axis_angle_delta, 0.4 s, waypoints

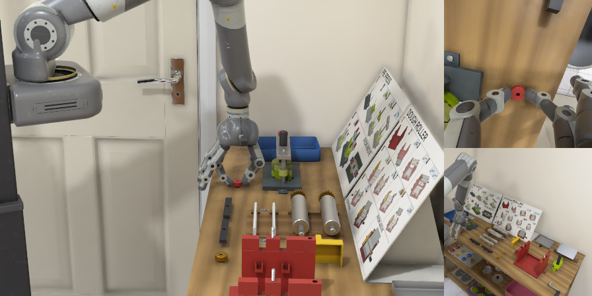R 556 48 825, 0 0 -100, -95 31 0, 21, tips 0 -23 176, 30 98 175, 0 21 178, -30 96 176. Base. Camera -260 -1647 1551, 39 86 -32, 91 -41 0

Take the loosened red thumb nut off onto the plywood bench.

position: 0.0 -0.1 0.0; gripper: 2.5; thumb: 0.0 -0.3 0.0; index: 0.0 0.0 0.0; middle: 0.0 0.2 0.0; ring: 0.0 0.0 0.0
base: 0.0 0.0 0.0
